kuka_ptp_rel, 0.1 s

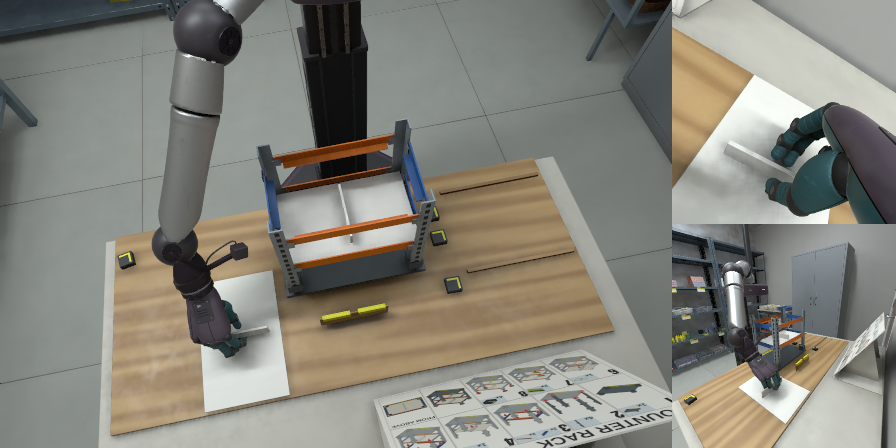R joints 44 102 10 34 46 32 -82, 619 -332 42, 0 18 -98, 100 0 0, 18, tips 15 30 125, 23 63 125, 6 64 125, -10 41 66, -22 39 59. Torso joints 972. Base. Camera 930 -140 992, -47 4 -88, 19 98 -5

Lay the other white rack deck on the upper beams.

PTP_REL {A1 -0.07, A2 0.07, A3 -0.10, A4 -0.14, A5 -0.05, A6 0.12, A7 0.21}
